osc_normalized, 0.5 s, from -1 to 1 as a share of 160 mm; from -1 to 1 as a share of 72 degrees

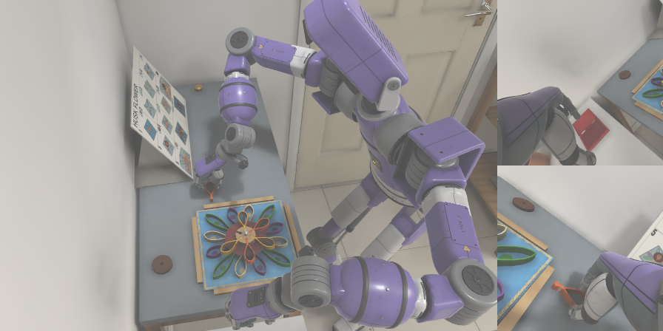R 470 -243 18, 0 0 -100, 96 -29 0, 13, tips 15 26 125, 15 65 125, 6 44 70, -10 40 63. L 578 283 221, 1 0 -100, -87 50 -1, 41, tips 15 -8 124, 15 -85 125, 6 -43 74, -10 -41 66. Base. Camera 742 635 1106, -29 -61 -74, -90 43 -1

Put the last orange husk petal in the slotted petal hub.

[0.055, 0.444, 0.298, -0.082, 0.002, 0.322, 1.00, 0.000, 0.000, 0.000, 0.000, 0.000, 0.000, 0.001, 0.001, -0.026, 0.000, 0.007, -0.026, 0.000, 0.000, 0.000, 0.000, 0.000, 0.000, 0.16, 0.000, 0.000, 0.000, 0.000, 0.000, 0.000, 0.000, 0.000, 0.000, 0.000, 0.000, 0.000, 0.000, 0.000, 0.000]
